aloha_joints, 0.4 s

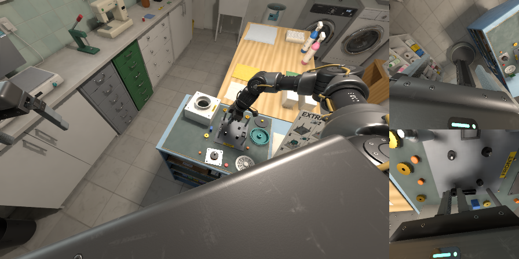R joints 67 55 -96 90 -55 -8 63, 499 -385 70, 11 17 -98, -85 52 0, 15. L joints -47 137 72 128 -81 32 172, 411 280 453, 0 0 -100, 0 -100 0, 110. Torso joints 941. Base. Head -20 58. Camera 115 -24 743, 50 -18 -85, -34 -94 0
[-0.826, 2.393, 1.264, 2.229, -1.415, 0.554, 3.010, 1.00, 1.175, 0.958, -1.673, 1.577, -0.953, -0.138, 1.100, 0.13, 0.941, 0.000, 0.000, 0.000, -0.347, 1.012]

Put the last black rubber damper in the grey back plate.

[-0.826, 2.393, 1.264, 2.228, -1.416, 0.554, 3.010, 1.00, 1.166, 0.957, -1.673, 1.578, -0.946, -0.143, 1.100, 0.00, 0.941, 0.000, 0.000, 0.000, -0.345, 1.012]
